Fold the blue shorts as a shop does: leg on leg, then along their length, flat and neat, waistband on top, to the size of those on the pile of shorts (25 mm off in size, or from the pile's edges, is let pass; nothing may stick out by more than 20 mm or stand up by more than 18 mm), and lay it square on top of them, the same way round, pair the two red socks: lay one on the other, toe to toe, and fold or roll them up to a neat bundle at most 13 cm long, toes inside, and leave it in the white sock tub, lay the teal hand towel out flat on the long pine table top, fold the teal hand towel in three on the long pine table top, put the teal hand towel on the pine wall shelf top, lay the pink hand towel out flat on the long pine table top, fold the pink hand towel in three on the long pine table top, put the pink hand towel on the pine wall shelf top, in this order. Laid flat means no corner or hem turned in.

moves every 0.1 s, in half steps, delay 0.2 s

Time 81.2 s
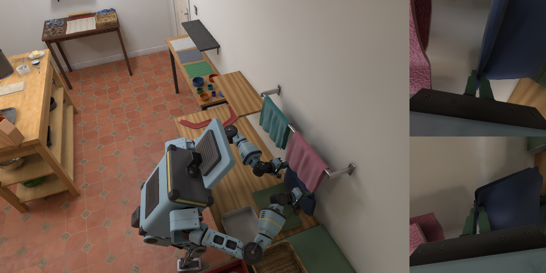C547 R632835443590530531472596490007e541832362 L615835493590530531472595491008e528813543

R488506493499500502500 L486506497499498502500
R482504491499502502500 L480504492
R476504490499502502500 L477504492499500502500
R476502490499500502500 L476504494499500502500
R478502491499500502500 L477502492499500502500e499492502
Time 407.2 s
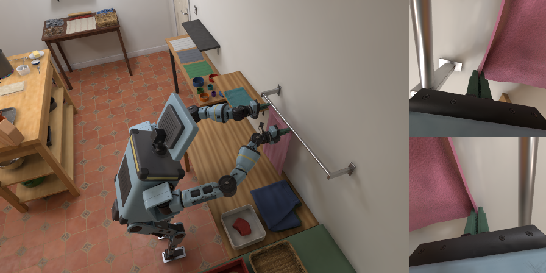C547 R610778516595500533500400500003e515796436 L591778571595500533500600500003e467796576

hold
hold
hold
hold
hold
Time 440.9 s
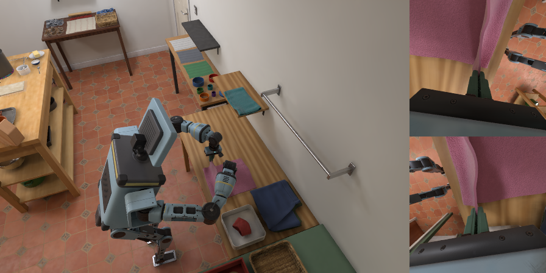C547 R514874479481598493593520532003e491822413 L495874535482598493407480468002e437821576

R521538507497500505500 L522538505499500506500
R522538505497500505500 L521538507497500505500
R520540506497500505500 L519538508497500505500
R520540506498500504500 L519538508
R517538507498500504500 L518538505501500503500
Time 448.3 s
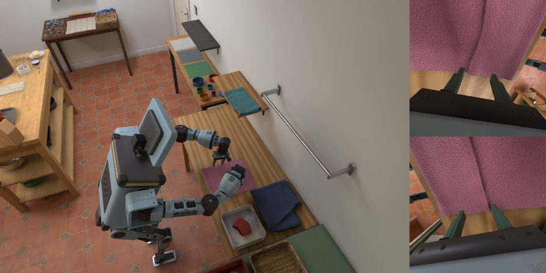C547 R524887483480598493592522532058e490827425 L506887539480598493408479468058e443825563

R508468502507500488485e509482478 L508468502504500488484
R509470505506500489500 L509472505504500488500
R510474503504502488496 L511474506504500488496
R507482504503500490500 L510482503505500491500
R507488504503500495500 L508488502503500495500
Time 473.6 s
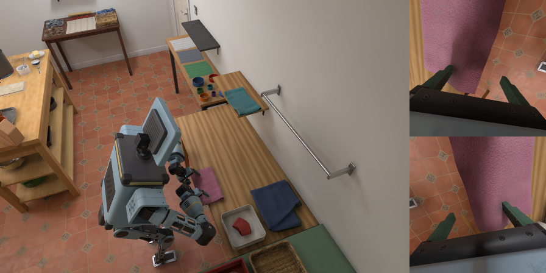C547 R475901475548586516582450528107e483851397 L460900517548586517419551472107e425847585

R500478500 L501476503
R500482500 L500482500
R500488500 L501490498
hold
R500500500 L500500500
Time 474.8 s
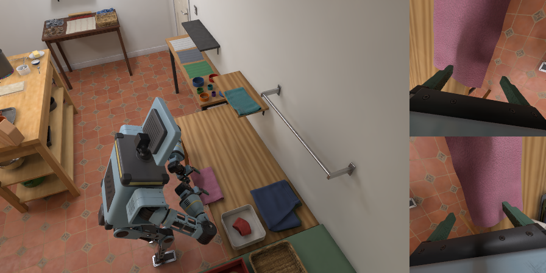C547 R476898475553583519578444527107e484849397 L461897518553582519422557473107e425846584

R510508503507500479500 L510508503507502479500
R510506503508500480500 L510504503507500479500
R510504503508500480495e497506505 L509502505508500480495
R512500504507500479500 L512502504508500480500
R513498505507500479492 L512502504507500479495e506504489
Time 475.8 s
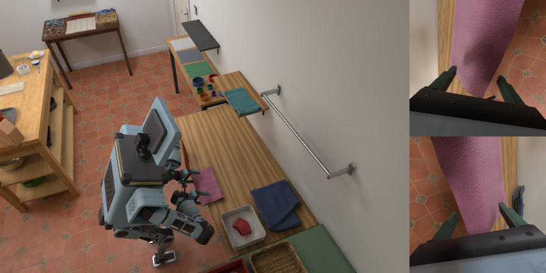C547 R482900477581552528549415517092e481855399 L467899520581552528451586483092e426851579

R512498504507500479496 L510498503507500479497e484524496
R509498505507500483500 L507496504507500483500e482522500
R505496503504500488490e493510501 L505496503507500488490e485516499
R502494501501500494500 L502496501504500493500
R499492497501500498490e492508489 L497494501501500498490e486510504
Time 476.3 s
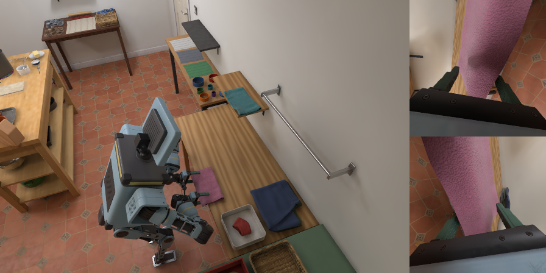C547 R484899478588536531534407512075e479858401 L469898520588537530465593488075e423856578

R496490498e492508489 L496490498e483512507
R495490497500500500491 L495490497500500500490e484510505
R495490497 L493490496e487508502
R493492496500500500489e492510494 L492490498500500500490e486510504
R491492495e488516489 L492492498e485512503
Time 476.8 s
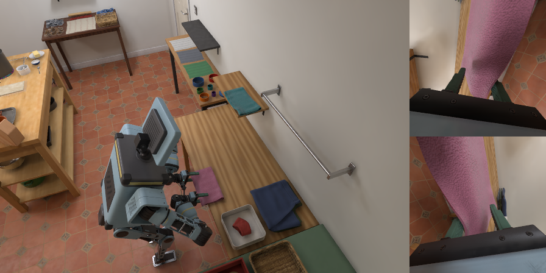C547 R484896477589534531533406511053e478858399 L468896520589534531467594489052e419859579

R490492497500500500491e488514489 L494492499500500500490e486510502
R492494498e487512491 L493494496e486510502
R495498497500500500490e487512491 L493498496500500500490e485512499
R496500498 L495502497e485512499
R495504497500500500490 L496504498501500498490e482512500
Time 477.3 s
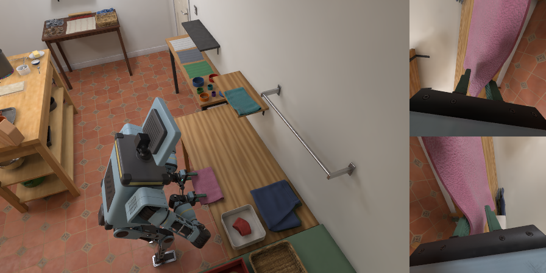C547 R481895477588535531533406511025e475862396 L466894520589535531467594489025e415862579

R496506500 L497506501501500498490e482512500
R496508500500500500494 L497508501500500500494e484512501
R498506499500500500494 L496506498500500500494e484512501
R498504499 L496504498500500500495e484512501
L498502499500500500495
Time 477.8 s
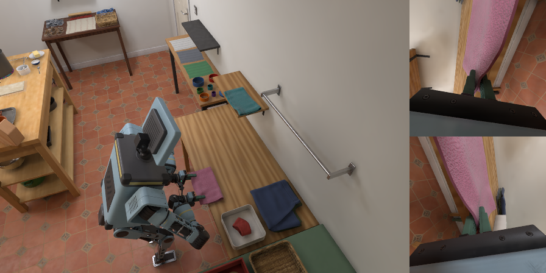C547 R480896476588535531533406511008e474863396 L465895519589534531468594489009e411865579

L500502500
hold
R500502500500500500500
hold
hold
hold
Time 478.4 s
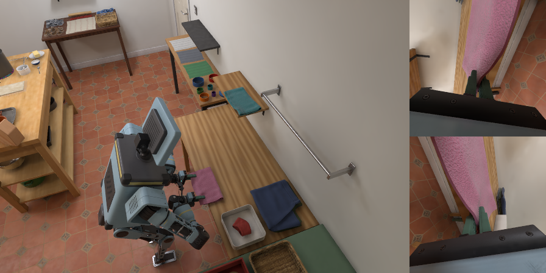C547 R480896476589534531532406511008e474863396 L465895519589534531468594489007e410866579

R504486500e495504493 L502488501e491502504
R508468502e491504486 L505470503
R512450504 L512454504
R516440504e521476507 L515442506
R520436506e529470513 L519438508500500500500
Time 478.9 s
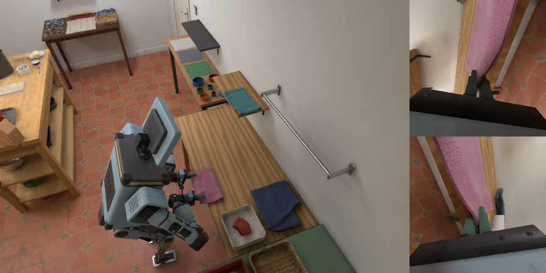C547 R482889477588535531533406511008e473863394 L467888520589534531467594489007e410866580

R520438508e526472511 L523438508
R523438508499502497500 L523440508500500500500
R525438509 L525440509
R525440509 L527440509
R527438509 L527440509e526470507
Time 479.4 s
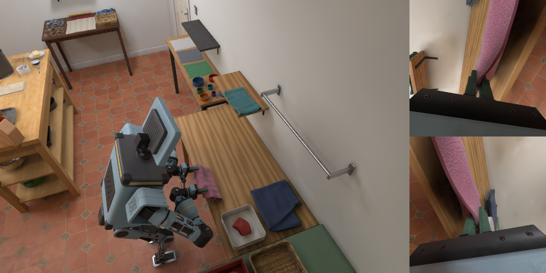C547 R487874479589534530532406512008e480856397 L472873522589535530467594489007e415860582

R527438509 L527438509e526468507
R527438509 L527438509e524470506
R525440509 L527440509e525472504
R525440509 L527440509e523470503
R525438509 L525438509e523470503
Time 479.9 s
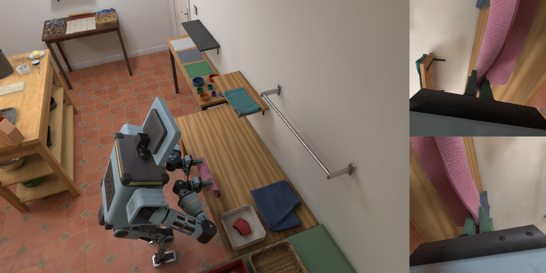C547 R495857481589534530532406512008e486848399 L480857524589535530467594489007e422852583

R525438509503500499500 L525438509499500497500e521468502
R525440509 L525440509
R525438509 L527438509
R525438509e517460511 L526440511
R525438509 L524440510
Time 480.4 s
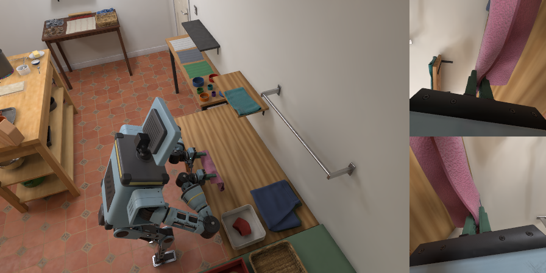C547 R502839484589534531532406511008e490839401 L487838527589534530468594489007e428843584

R525438509501500498500 L525438509501500498500
R525440509 L525438509
R525438509 L525438509
R522438509 L524440510
R523438508501500498500 L524438510e518458500
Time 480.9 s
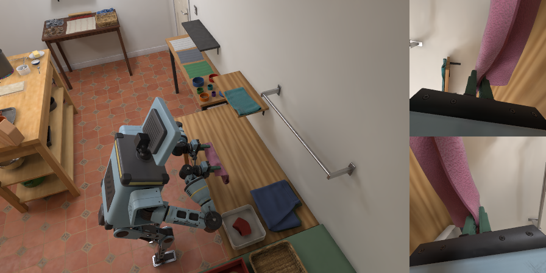C547 R508824486589533531532406511008e494829404 L494823529589534530468594489007e433834583

R523438508 L525438509501500498500
R523438508e509458509 L523438508
R523438508 L523438508
R523438508 L522438509
R523440508501500498500 L522438509
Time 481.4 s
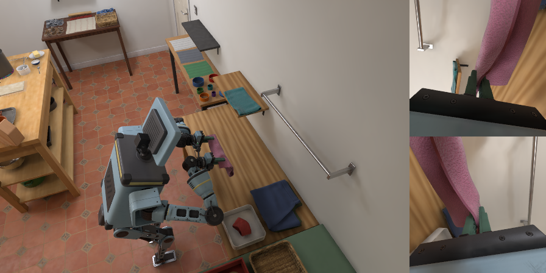C547 R515807488589533531531406511008e496819407 L500806531589533530469594489007e438824582

R521438507 L522438509
R520436508 L520438508501500498500
R520438508 L520438508
R521438507 L521438507499500497500
R521436507501500498500 L521438507
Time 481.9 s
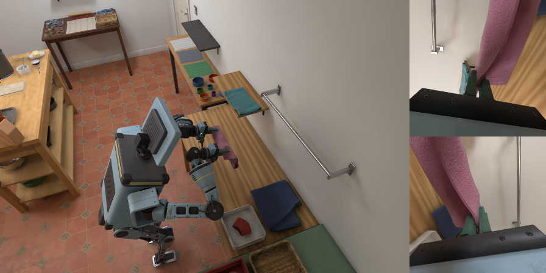C547 R521790491590533530531405511008e497810411 L506790534589533531469594489007e441814580

R520438506 L520438508501500498500
R520438506501500498500 L520436508
R519438508 L520436508
R521436507 L520436508501500498500
R520438506501500498500 L519440508
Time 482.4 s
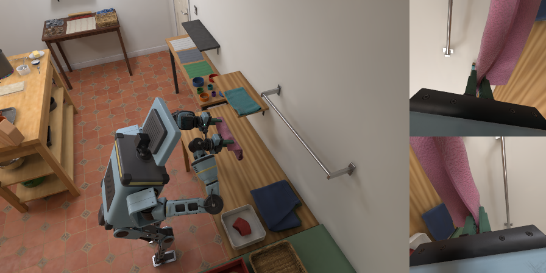C547 R527771493590532531530405510008e497800415 L513771536590533531469595489007e443803576

R515448506 L515450506
R512462504 L511462506
R506480501 L505478503
hold
hold
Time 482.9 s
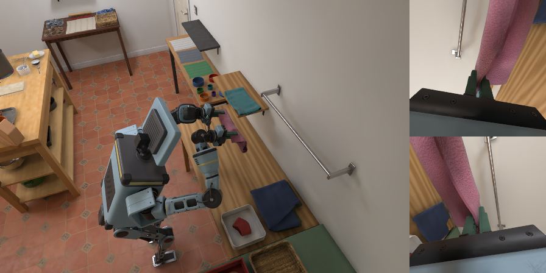C547 R531761494590531531530405510008e496792418 L516761537590532530469595490007e444795573

hold
R500500500 L500500500501500498500
hold
hold
hold
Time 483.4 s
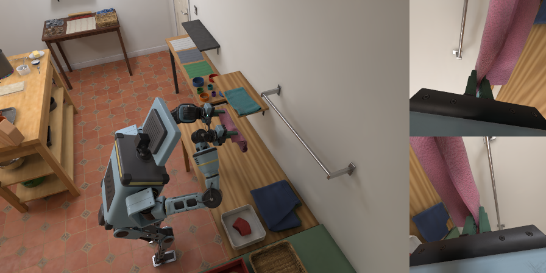C547 R531761494590531531530405510008e496792418 L516761537590532530470595490007e444795573

hold
hold
hold
B501501500
B501503500
B501505500
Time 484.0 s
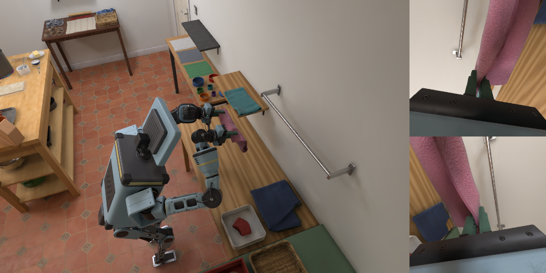C547 R531761494590531531530405510008e496792419 L516761537590532530470595490007e444795573

B501507500
L499500502 B502510500
B503513500
B503515500
B503517500
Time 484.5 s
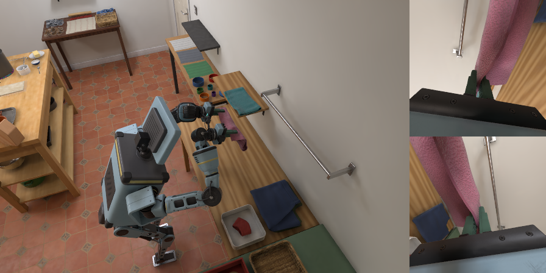C547 R530761497590531531530405510008e495792423 L516761540590531530470595490007e444795578

B504519500
B505521500
B505523500
B505525500
B505527500
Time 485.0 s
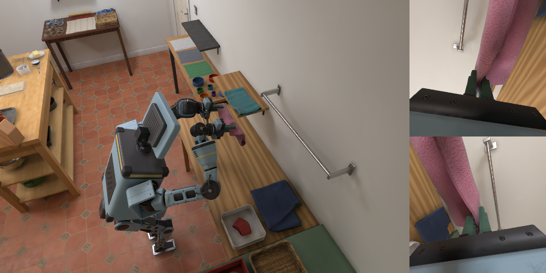C547 R529761508590531531530405510008e494792434 L514761551590532530470595490007e442795589

B506529500
B506530500
B507532500
B507533500
B507535500
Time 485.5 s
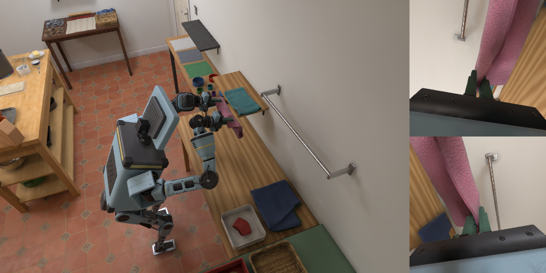C547 R527761524590531531530405510008e492792450 L512761567590532530470595490007e440795605

B507536500
B508537500
B508538500
B508538500
B508539500
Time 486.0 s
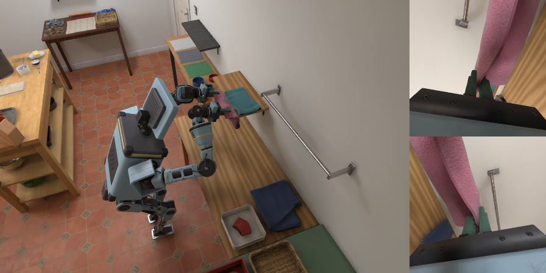C547 R524761544590531531530405510008e489792470 L510761587590531530470595490007e437795625

B508540500
B508540500
B508540500
B509540500
B509540500
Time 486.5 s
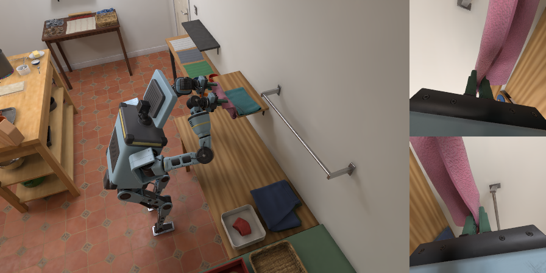C547 R521761566590531531530405510008e486792492 L507761609590532530470595490007e434795647

B508540500
B508539500
B508539500
B508538500
B508537500
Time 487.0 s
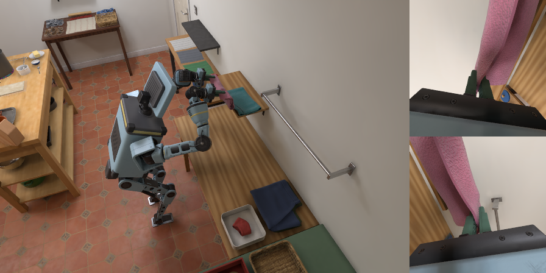C547 R518761588590531531529405510008e483792514 L504761631590531530470595490007e432795669

B507536500
B507535500
B507534500
B507533500
B507531500
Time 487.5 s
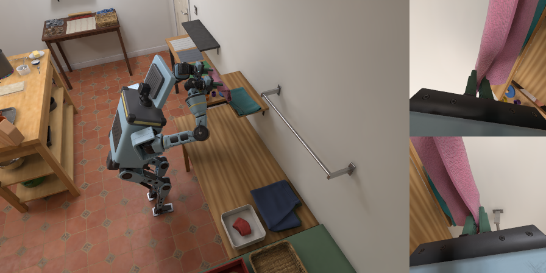C547 R515761610590531531530405510008e481792534 L501761653590531530470595490007e429795689

B506529500
B505527500
B505526500
B505524500
B505522500
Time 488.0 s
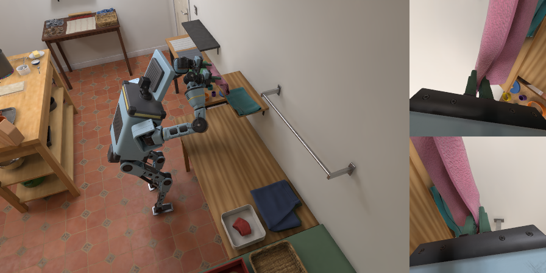C547 R514761624590531531530405510008e478792550 L499761667590532530470595490007e427795705

B504520500
B504518500
B503515500
B503513500
B502511500
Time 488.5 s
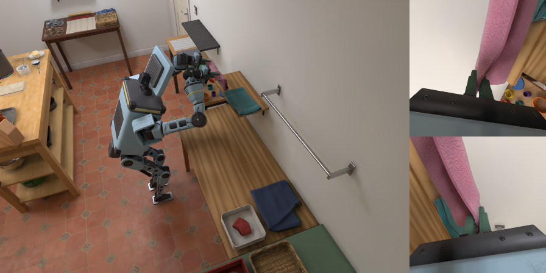C547 R512761635590531531530405510008e477792561 L497761678590531530470595490007e425795716

B502509500
B501506500
B501504500
hold
hold
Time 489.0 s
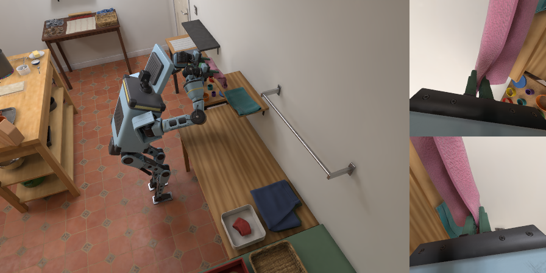C547 R511761641590531531530405510008e477792565 L497761684590532530470595490007e425795720

hold
hold
hold
hold
L500500500
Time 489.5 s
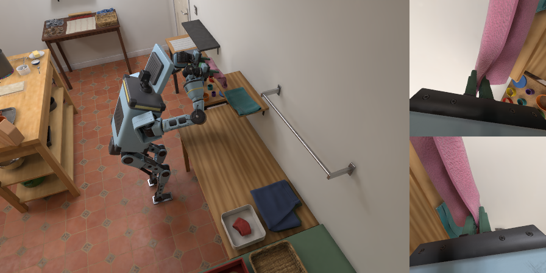C547 R511761640590531531530405510008e477792565 L497761683590532530470595490007e425795720

hold
hold
hold
hold
R509500505 L509500505
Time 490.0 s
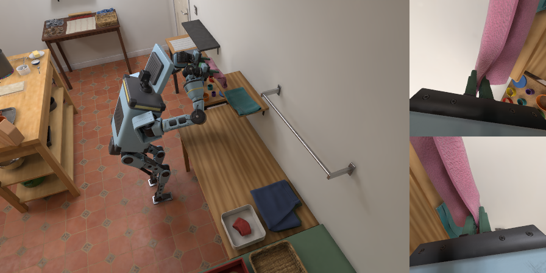C547 R511761641590531531530405510008e477792565 L497761683590532530470595490007e425795720

R519500510 L519500512
R529502518 L529502518
R536502521 L536502521
R539500520 L538504522
R539502520 L538504522
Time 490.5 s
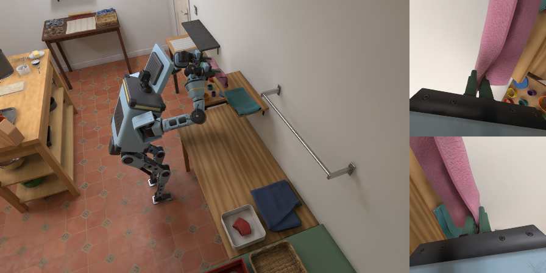C547 R517761644590531531530405510008e477792567 L503761687590532531470595490007e425795720

R539502520 L536504521
R538504518 L537504520
R539504516 L538506518
R539504516 L538506518501498498500
R537504515 L538506518
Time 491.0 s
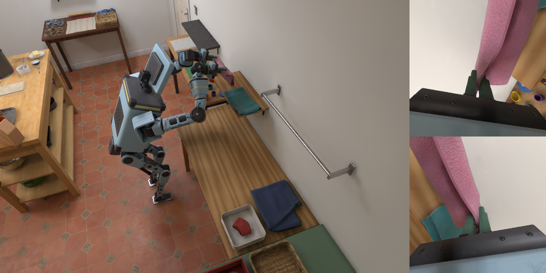C547 R527762649590531531530405510008e476793571 L512762691590532530470595490007e426796719

R537504515 L536508517501500498500
R540506514 L537508515
R540508514 L541510517
R543512513 L541512517
R543516513 L540516514
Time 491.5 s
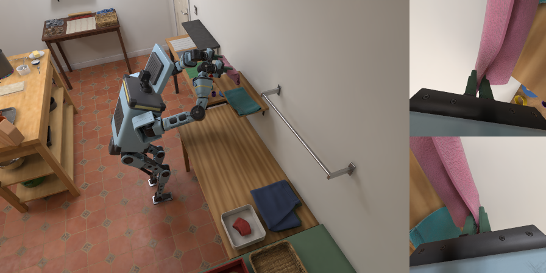C547 R538764653590531531530405510008e475793576 L523764696590531531470595490007e427796716

R539520512 L538520513
R535522511 L535522514
R530524511 L529524513
R525528509500500500500 L524526510500500500500
R520534506499500502500 L519532508499500502500
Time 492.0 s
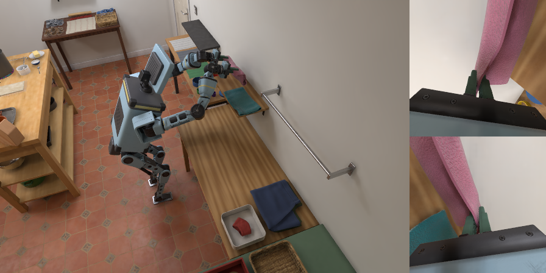C547 R548769657590531531530405510008e475794580 L534770699590531531470595490007e429797712

R516538504498500504500 L515538506499500502500
R510534503 L509536505501500503500
R505530503499500502500 L504528505500500504500
R496520498499500506500 L496518500497500505500
R486512493496500512500 L485514494497500510500
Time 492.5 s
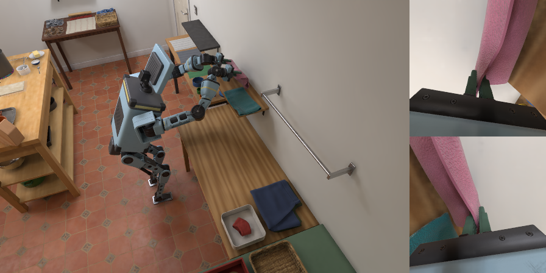C547 R553778658589534531532406511008e475799581 L538778701589534531468594489007e430801712

R478510491494500515500 L477514492494500515500
R473514491492500519500 L473516491492498519500
R473518491492500520500 L473518491493498521500
R473520491493500521500 L473520491492500523500
R475520491493500521500 L475520491492500523500
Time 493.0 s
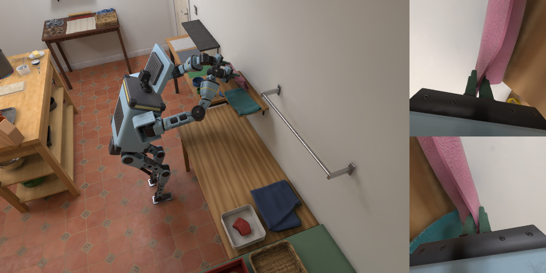C547 R548782656584546529544411515008e475798580 L533783699584546529457589485007e430801712

R477518492491500522500 L477520492493500521500
R480520492491500522500e495484504 L477520492492500520500
R480522492493500521500 L479520493491500522500
R481520492493502521500 L481520492492500523500
R483520493492500523500 L481520492492500523500
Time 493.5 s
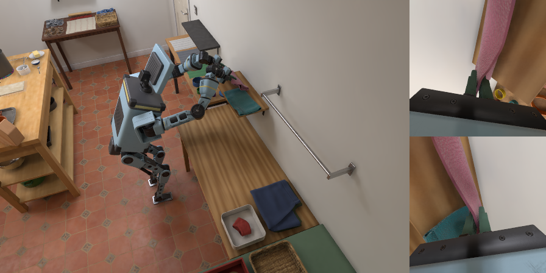C547 R541788654573564525560423521008e474795581 L526788697573563525440577479007e430799710

R485522494491500522500 L482522495492500523500
R484524496492500520500 L485522494492500523500
R485524494493500521500 L485524494493498521500
R488526493492500523500 L487526495492498520500
R488526496491500522500 L487528495491500522500
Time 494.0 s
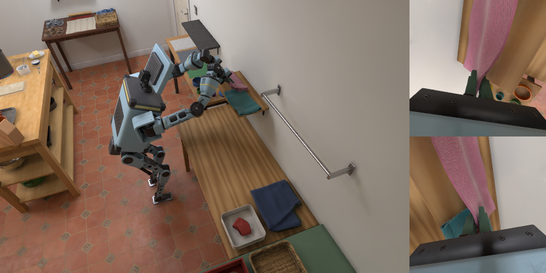C547 R537794653559578520574438526008e473793585 L522794695559578520426562475007e431796707

R488526498492500520500 L488526496492500523500
R490522497493500517500 L490520497494500520500
R495518497495500513500 L493516496495500513500
R496510498 L496510498496500507500
hold
